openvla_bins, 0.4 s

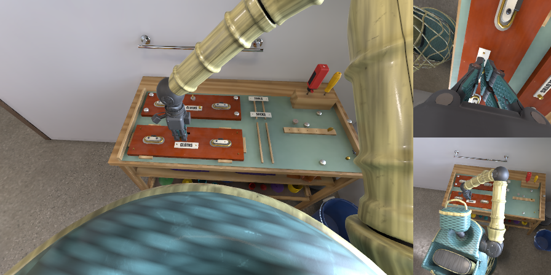R -107 -7 741, 1 58 81, 6 -81 58, 6. Base. Camera 700, 0 -57 -82

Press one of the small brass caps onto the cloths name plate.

110 138 141 128 128 128 0 128 128 128
